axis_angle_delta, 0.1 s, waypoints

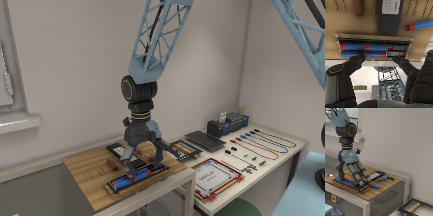R 579 127 50, -1 -5 -100, -13 -99 5, 76, tips 0 -50 175, 30 125 157, 0 50 178, -30 125 157. Camera 106 544 465, 65 -69 -31, -73 -69 1

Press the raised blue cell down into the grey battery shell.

position: 0.0 0.0 -0.8; rotation: -0.99 0.07 0.13 2.2; gripper: 7.8; thumb: 0.0 -0.2 0.2; index: 0.0 0.0 0.0; middle: 0.0 0.0 0.0; ring: 0.0 0.0 0.0
